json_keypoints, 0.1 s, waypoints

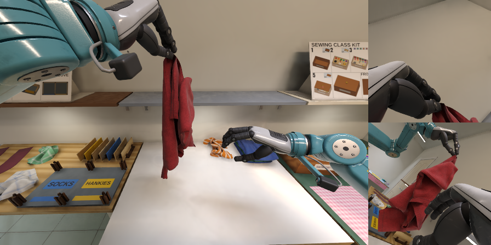R 456 -145 1122, 25 67 -70, 25 65 72, 44, tips 15 17 124, 21 76 126, 4 76 125. L 488 32 1387, 78 -42 -47, -41 22 -88, 0, tips 15 -38 125, 22 -50 125, 4 -48 126. Base. Head 0 28. Camera 168 0 1368, 89 0 -46, 0 -100 0
{"right": {"points": [425.3, -225.7, 1205.3, 447.9, -165.9, 1098.8, 463.8, -124.2, 1144.9], "thumb": [15.3, 17.1, 123.9], "index": [21.2, 76.4, 125.7], "middle": [4.0, 76.2, 125.0]}, "left": {"points": [395.0, 82.5, 1443.3, 484.2, 34.4, 1378.3, 492.4, 29.9, 1396.0], "thumb": [15.4, -37.7, 125.1], "index": [22.2, -49.5, 125.4], "middle": [3.9, -47.5, 125.9]}, "base": [0.0, 0.0, 0.000], "head": [-0.001, 0.480]}

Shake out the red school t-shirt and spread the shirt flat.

{"right": {"points": [425.2, -225.9, 1204.5, 447.7, -165.8, 1098.1, 464.0, -124.4, 1144.3], "thumb": [15.4, 17.0, 123.9], "index": [21.2, 75.2, 124.9], "middle": [4.0, 76.4, 125.0]}, "left": {"points": [396.4, 92.0, 1426.6, 485.1, 44.2, 1360.7, 493.4, 39.6, 1378.3], "thumb": [19.5, -71.7, 108.6], "index": [18.2, -28.0, 114.8], "middle": [5.7, -36.5, 119.0]}, "base": [0.1, -0.3, 0.000], "head": [0.000, 0.485]}
